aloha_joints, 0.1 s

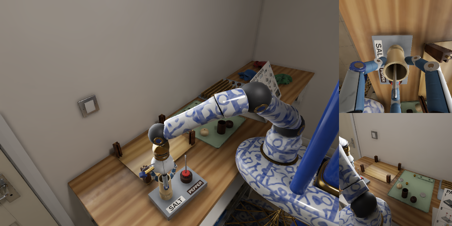R joints -77 45 -30 78 23 63 80, 346 469 132, 0 0 -100, 81 -59 0, 46, tips 0 -30 146, 27 16 146, -27 16 146. Torso joints 574. Base. Camera -47 794 812, 59 -58 -56, -72 -69 -6
[-1.343, 0.784, -0.524, 1.363, 0.406, 1.102, 1.395, 0.32, 0.000, -0.030, 0.146, 0.027, 0.016, 0.146, -0.027, 0.016, 0.146, 0.574, 0.000, 0.000, 0.000]

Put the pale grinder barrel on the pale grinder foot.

[-1.342, 0.790, -0.522, 1.359, 0.408, 1.100, 1.396, 0.22, 0.000, -0.017, 0.142, 0.012, 0.006, 0.139, -0.012, 0.006, 0.140, 0.574, 0.000, 0.000, 0.000]
